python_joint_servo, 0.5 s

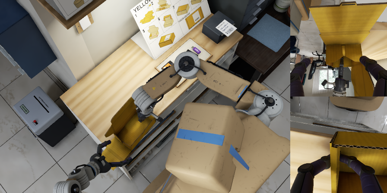R joints 94 -6 -114 79 -70 -1 80, 405 -63 18, 14 -7 -99, -11 99 -9, 3, tips 0 -12 145, 0 7 144. L joints 42 53 -54 107 -52 9 -46, 365 148 60, 10 -79 -60, 99 12 0, 104, tips 0 52 147, 0 -68 147. Torso joints 481. Base. Camera -8 224 1347, 33 -24 -91, -69 -72 -6
right.servo_j([1.645, -0.113, -1.992, 1.380, -1.223, -0.017, 1.393])
right.gripper.move(0.003)
right.move_thumb(0.000, -0.012, 0.145)
right.move_index(0.000, 0.007, 0.144)
left.servo_j([0.734, 0.932, -0.936, 1.860, -0.914, 0.160, -0.801])
left.gripper.move(0.104)
left.move_thumb(0.000, 0.052, 0.147)
left.move_index(0.000, -0.068, 0.147)
torso.move(0.481)
base.move(0.000, 0.000, 0.000)

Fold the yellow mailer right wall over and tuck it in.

right.servo_j([1.643, -0.113, -1.994, 1.378, -1.221, -0.018, 1.391])
right.gripper.move(0.000)
right.move_thumb(0.000, 0.006, 0.136)
right.move_index(0.000, -0.020, 0.128)
left.servo_j([0.812, 0.770, -0.945, 1.957, -0.960, -0.004, -0.614])
left.gripper.move(0.100)
left.move_thumb(0.000, 0.046, 0.146)
left.move_index(0.000, -0.070, 0.147)
